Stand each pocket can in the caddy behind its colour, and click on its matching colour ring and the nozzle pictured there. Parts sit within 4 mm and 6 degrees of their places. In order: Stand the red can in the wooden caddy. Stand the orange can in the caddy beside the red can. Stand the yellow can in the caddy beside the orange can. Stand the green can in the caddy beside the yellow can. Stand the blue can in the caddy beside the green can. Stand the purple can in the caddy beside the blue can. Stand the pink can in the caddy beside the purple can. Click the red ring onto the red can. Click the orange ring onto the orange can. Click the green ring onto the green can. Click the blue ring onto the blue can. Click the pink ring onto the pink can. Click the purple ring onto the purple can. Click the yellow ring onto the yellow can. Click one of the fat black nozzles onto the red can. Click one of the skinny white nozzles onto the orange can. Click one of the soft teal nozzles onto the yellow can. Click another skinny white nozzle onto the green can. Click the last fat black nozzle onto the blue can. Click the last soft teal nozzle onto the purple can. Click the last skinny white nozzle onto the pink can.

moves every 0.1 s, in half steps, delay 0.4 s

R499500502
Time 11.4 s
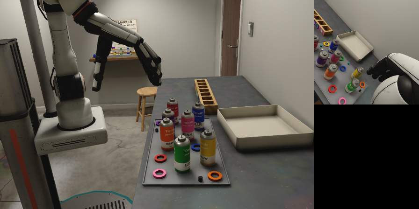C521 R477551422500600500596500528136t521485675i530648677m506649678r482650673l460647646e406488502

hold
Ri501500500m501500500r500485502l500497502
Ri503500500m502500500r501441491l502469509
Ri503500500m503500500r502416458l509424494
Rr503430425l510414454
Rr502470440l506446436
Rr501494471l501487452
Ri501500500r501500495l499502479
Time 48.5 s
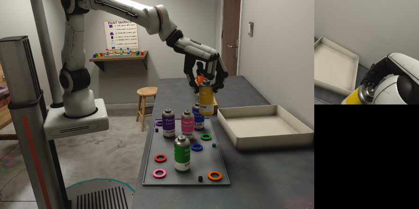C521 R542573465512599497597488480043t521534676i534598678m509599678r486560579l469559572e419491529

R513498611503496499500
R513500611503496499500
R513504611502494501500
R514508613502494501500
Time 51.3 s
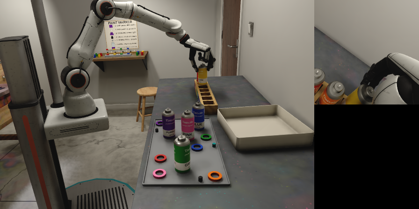C521 R564591619512599498599488494043t523533676i534598678m509598678r486561579l469559572e437500567

R501504494499500502500t500518496
R500512491496500503500
R501518494
R500520496
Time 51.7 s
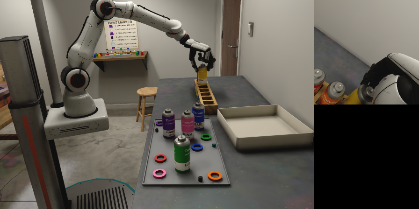C521 R564592619512599499599488494043t523533676i534598678m509598678r485561579l469559572e437500567

R499528497
R499536497
R499538497
R499534497
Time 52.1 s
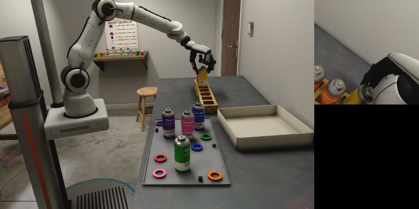C521 R564595619511599498599489494043t522533676i534598678m509598678r485561579l469559572e438501568

R498524499
R496516498
hold
R499498497
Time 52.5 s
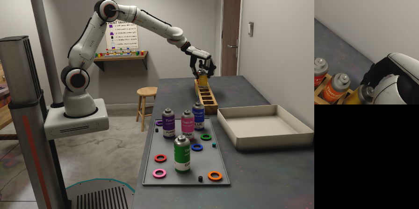C521 R564603618511599498599489494043t522533676i534598678m509598678r485561579l469559572e440503569

hold
hold
R499500497t501514497i499494499m500493498
Rt500505499i500498499m500498499
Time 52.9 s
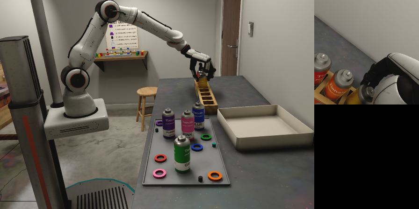C521 R564606618511599498599489494043t522533676i534598677m509598678r485561579l469559572e441503569

Rt500499500i500501500m500501500
R498498499t500499500
R497484496t500498500i500502500m500502500
R495464491t500498500i500502500m500502500
R492436474t500495500i500506500m500507500r500499502l500499502
R488424456t500492500i500510500m500509500
R482424431t500494500i500507500m500507500r500497508l501497507
R477434414r500498506l501498504
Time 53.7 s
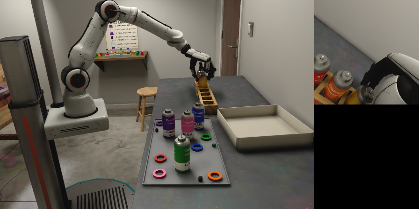C521 R564606618511599498599489494048t522531677i534600678m509600678r485561579l469559572e441503569

R474448401500504500500l501498508
R473462398500508500500r500500503
R472472396499510502500r500500503l501499506
R473478394499510502500r500500503l501500503
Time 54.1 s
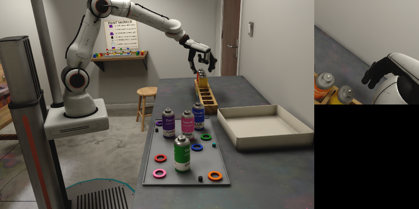C521 R561590607511599498599488494064t521524677i534609678m509609678r486558585l469557577e434497563

R472484391499510502500r500500503
R471488390499510502500r500500503
R471492390499512502500
R472494391497512501500r500499502
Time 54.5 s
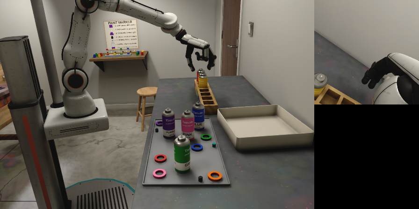C521 R556582586512599498599488489065t522523677i534609678m509610678r486558590l469555584e423492553

R472496391497512501500
R471498390500514500500
R472500393498514499500
R472502393497514501500
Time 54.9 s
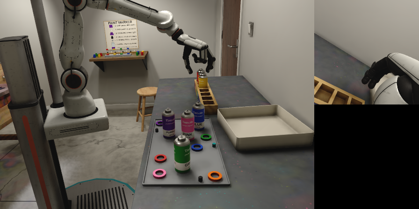C521 R550580562511599498598489481065t522523677i534609678m509610678r486558593l470556585e413489547

R472504391497514501500
R472504391498514499500
R472506393498514499500
R472506391499512502500
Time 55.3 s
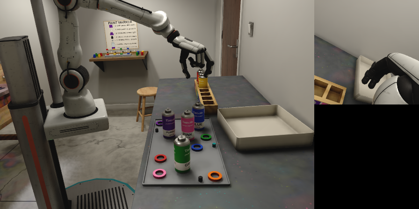C521 R544579542511599497596488473065t521523677i534609678m509610678r486557594l470556585e405488544

R472508391499512502500
R472506391498514499500
R472508393498514499500
R473506394497512501500
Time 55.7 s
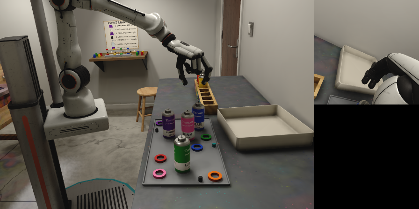C521 R538581515511599496592488463065t522523677i534609678m509610678r486557594l470556585e402487543

R472508391497512501500
R472508391497512501500
R471508390498510499500
R473508394498510499500
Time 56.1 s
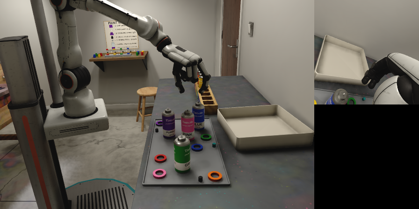C521 R532583492511599495588488454065t522523677i534609678m509610678r486557594l470556585e402487542

R472510393497510501500
R472512393497508501500
R472512391
R474512397
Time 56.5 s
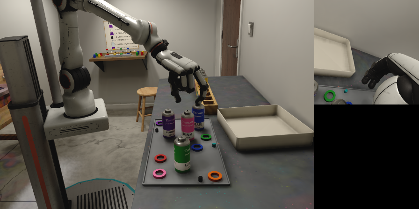C521 R526584469511599495584488448065t522523677i534609678m509610678r486557594l470556585e406488538

R475514404
R477516414
R483516439
R491514464
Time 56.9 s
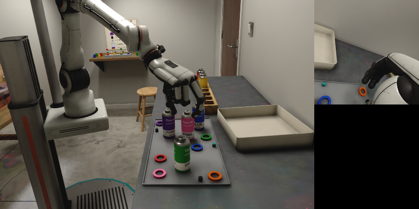C521 R520587445510599494582489444065t522523677i534609678m509610678r486557594l470556585e412490531

R495508487
hold
hold
hold
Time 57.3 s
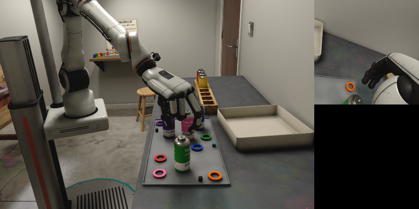C521 R515591429510599494582489444065t522523677i534609678m509610678r486557594l470556585e417493521

hold
R502516505
R502536510
R501554507
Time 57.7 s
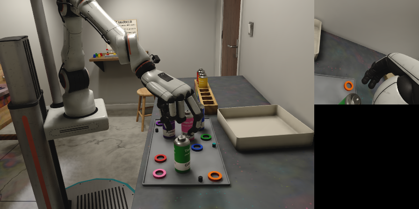C521 R515592427510599494582488444065t522523677i534609678m509610678r486557594l470556585e417493520

R499560502
R499554502
R499534502
R498516504
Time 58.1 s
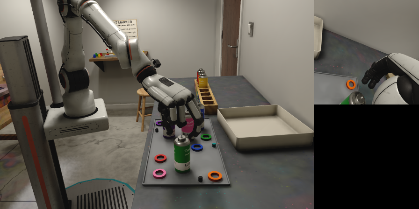C521 R516597429510599493582488444065t522523677i534609678m509610678r486557594l470556585e418493519

hold
R499498502
hold
Rt500503500i500498500m500497500
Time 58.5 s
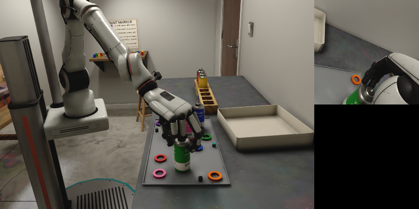C521 R516607429509599494582489444065t522523677i534609678m509610678r486557594l470556585e421495516

Rt500505500i500496500m500495500
Rm500495500
Rt500504500i500496500m500495500
Rt500504500i500496500m500495500
Rm500495500
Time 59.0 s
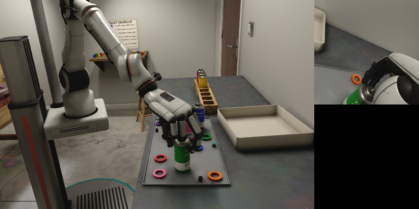C521 R516608429510599493582488444065t522523677i534609678m509610678r486557594l470556585e421495516

Rt500504500i500496501m500495500
Rt500504500i500496501m500499500
Rt499499500i500496500m500501500
Ri500493500
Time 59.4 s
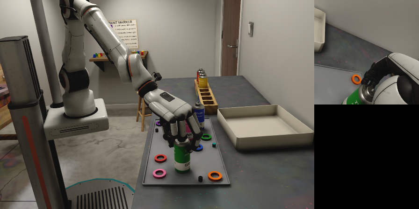C521 R516608429510599493582488444054t522529677i534604678m509603678r486557594l470556585e421495516

Rt500501500i500498500m500498500
Rt501509499i499496499m500495499r500501498l500500499
Rt501517497i499494498m500492498r500500496l501500496
Rt501520496i498490498m500491497r500500496l501501496
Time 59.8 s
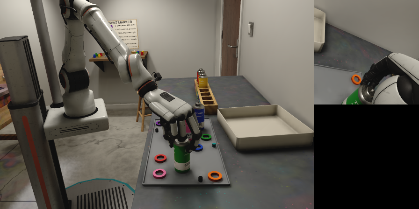C521 R516608429510599493582488444047t522531677i534599678m509601678r486557594l470556585e421495516

Ri499490498r500500496l501501496
Rt501519496i499489498m500490497r500500496l501501496
R499496502r500501496
R499486502r500501496l500501497
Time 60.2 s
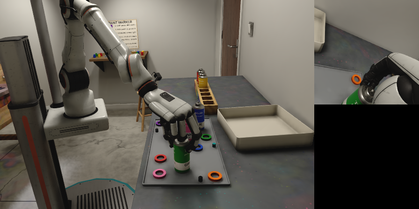C521 R516608429510599493582488444044t521532677i534597678m509599678r486557592l470556583e421495516

R498470504i498491497r500501496l500501497
R501444507
R502424514r500501496l500501497
R505412531
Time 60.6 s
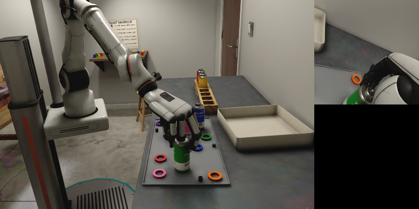C521 R516608429510599493582488444043t521533677i534596678m509598678r486557586l470557578e421495516

R511406547
R515410565500498500500t502520495m499491497r499502499l500501499
R518420578500494500500
R522436588500492500500
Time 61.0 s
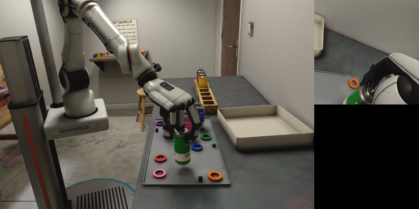C521 R516597430510599493582488444043t521533677i534596678m509598678r486558582l470558575e418493520

R526446599502490501500t502520496r500502499
R528460604502490501500
R528470607502488501500
R528480609502488501500
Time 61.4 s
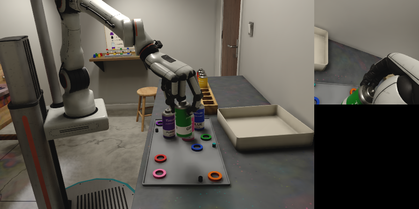C521 R519579442510599493583487445043t521533676i534596678m509598678r486560580l469560573e411489530

R528484609502488501500
R528490607503486499500
R528494607503486499500
R528500609503486499500
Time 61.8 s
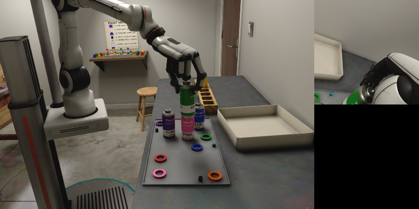C521 R524571461511599493586487450043t521533677i534596678m508598678r486561579l469560573e405488539

R528500609503486499500
R528506607502486501500
R529508610502486501500
R529510610503486499500
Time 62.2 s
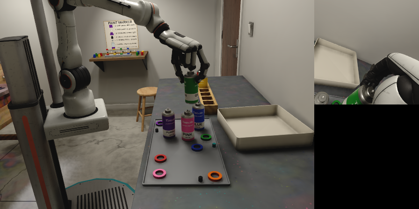C521 R531568487511599494590488459043t521533677i534596678m508598678r486561579l469560572e400487542

R527510606503486499500
R527512606503486499500
R528512607503486499500
R528512607503486499500
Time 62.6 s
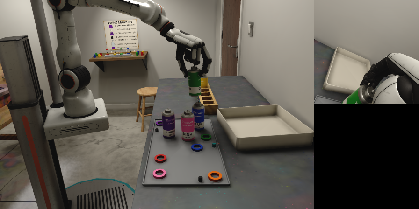C521 R538569510511599495594488468043t521533677i534596678m508598678r486561579l469560572e399487543

R528514607503488499500
R528514604503488499500
R527514606503488499500
R527516606503488499500
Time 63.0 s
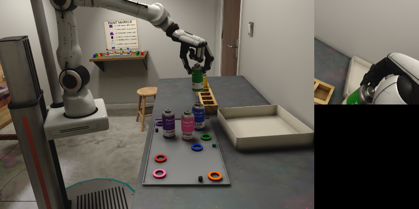C521 R544572533512599496597488478043t521533677i534596678m508598678r486561579l469560572e403488544

R526518603503490499500
R528520604503490499500
R527522602501492498500
R527526602
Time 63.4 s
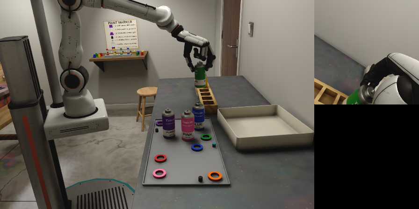C521 R550575556512599498598488487043t521533677i534596678m508598678r486561579l469560572e410488545

R526528599503498499500
R524534589
R519538576
R511536547
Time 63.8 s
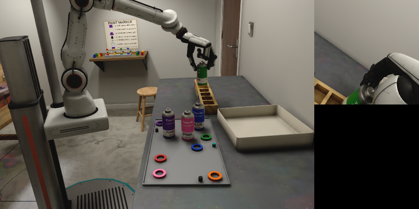C521 R557580579512599498599488493043t521533677i534596678m508598678r486561579l469560572e420491550

R505528522
R500514504
hold
hold
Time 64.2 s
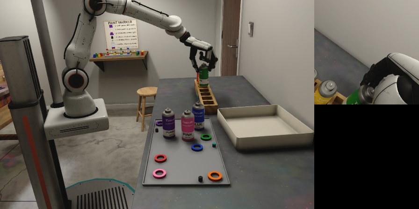C521 R562588599511599499599489494043t521533677i534596678m508598678r486561579l469560572e431495558

hold
hold
hold
R500498496
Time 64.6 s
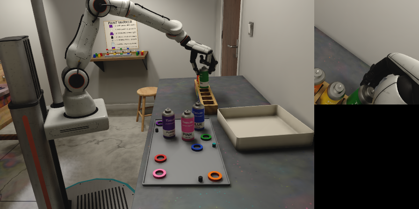C521 R563592602512599499599488494043t521533677i534596678m508598678r486561579l469560572e433496560

R499498493
R498496495
hold
Rt501520495i499491498
R498498499
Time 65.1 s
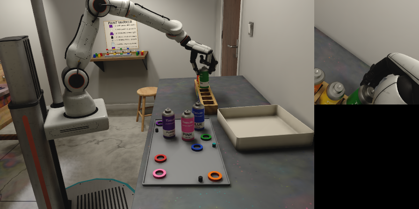C521 R563592602512599499599488494043t521533677i534596678m508598678r486561579l469560572e433496560

R498502499
R499508502497500501500
R501516503496500503500
R500518500
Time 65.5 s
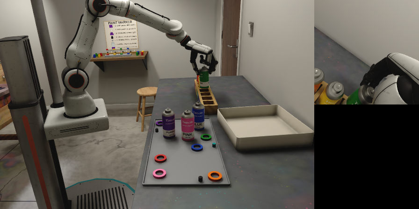C521 R563592602512599499599488494043t521533677i534596678m508598678r486561579l469560572e433496560

R499524497
R499530497
R498536499
R498536499
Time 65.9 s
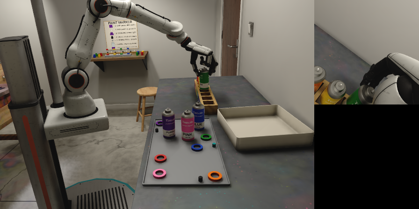C521 R563595602511599498599489494043t521533676i534596678m508598678r486561579l469560572e434497560

R498530499
R499520497
R499510497
hold
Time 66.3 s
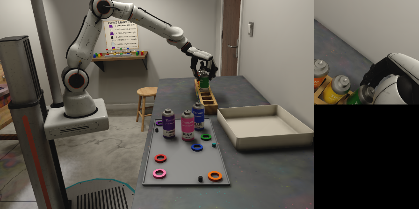C521 R563602602511599498599489494043t521533676i534596678m508598678r486561579l469560572e436498562

hold
R496498498
hold
hold
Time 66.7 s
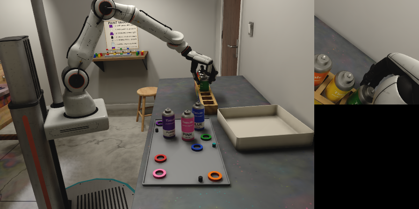C521 R563606602511599498599489494043t521533676i534596678m508598678r486561579l469560572e438500562

Rt500512498i499495499m500495499
R499498497t500502500i500499500m500499500
Rt500499500i500501500m500501500
R499496497t500499500i500502500m500501500
R499484497t500499500i500502500m500502500
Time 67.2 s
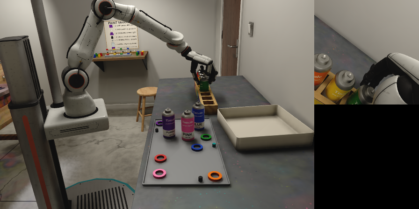C521 R563607602511599498599489494043t521533676i534596678m508598678r486561579l469560572e438499562

R496466494t500498500i500502500m500502500
R494442484t500493500i500508500m500508500r500498503l501498503
R491426469t501492500i500510500m500509500r500496505l500498504
R486426447502506501500t501495500r500497510l501497508
R481434429502512501500l500499505
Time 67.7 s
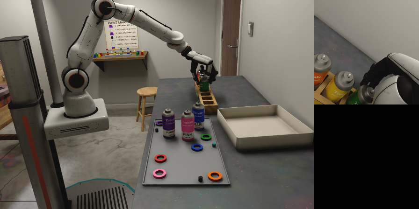C521 R563606602511599498599489494048t521531677i534599678m508600678r486561579l469560572e438499562

R478450412499516502500r500499506l500500504
R477464405499518502500r500500503l501500502
R475478399500520500500r500500503l501500502
R474486397498522499500r500500503l501500502
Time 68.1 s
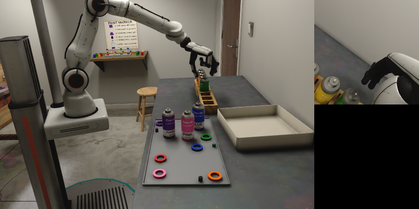C521 R562592595511599498599489493064t521523677i534609678m508609678r486558585l469557577e431495558

R474494397498524499500l500500502
R475498399498522499500l500499502
R476502397497522501500
R476506397499524502500l501499501
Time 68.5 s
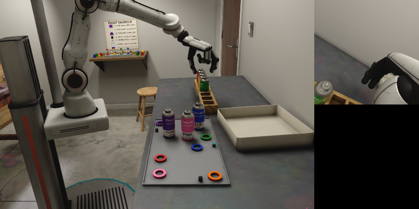C521 R558584578511599498598489482065t521523677i534609678m508610678r486557591l469557581e422491551

R476508397500524500500
R476508397498522499500
R474510397497520501500
R474512397497520501500
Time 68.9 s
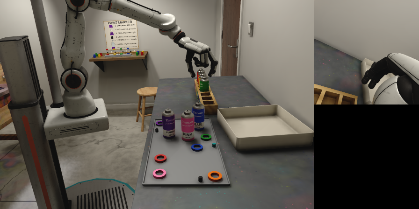C521 R552583554511599496593488464065t522523677i534609678m508610678r486557594l469556584e415489547

R476512397498518499500
R477514400498514499500
R477518409
R481520420
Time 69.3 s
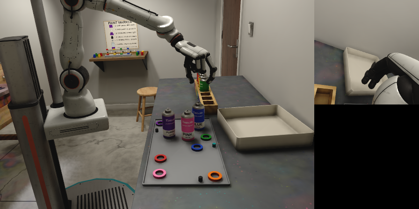C521 R546585532510599495585489449065t522523677i534609678m508610678r486557594l470555585e412489544

R487520445
R491518467
R495510487
hold
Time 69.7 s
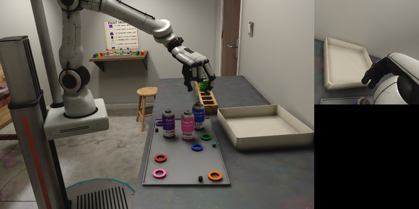C521 R542588510510599494580488441065t522523677i534610678m508610678r486557594l470555585e411488542

hold
hold
hold
hold
